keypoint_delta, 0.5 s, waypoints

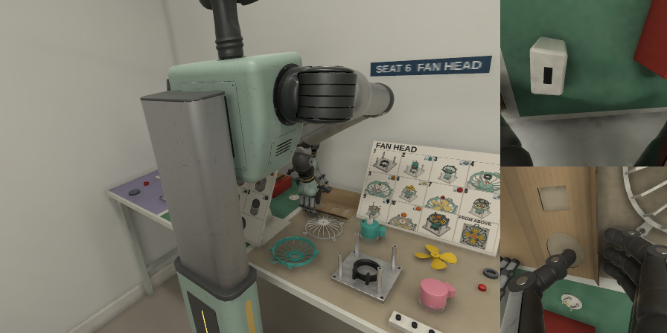R 194 626 1083, 22 94 25, -62 34 -70, 32, tips 0 -18 144, 23 31 147, 0 31 146, -23 31 146. L 197 638 1318, -13 98 12, -74 -18 65, 126, tips 0 102 125, 23 -102 129, 0 -102 129, -23 -102 129. Base. Camera 655, -4 37 93, 99 12 0

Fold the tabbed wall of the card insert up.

R518469523508492508515496516t500500501i500499500m500500500r500500500 L502507498495493503494502505t500501500i500499499m500499499r500498499 B500500500
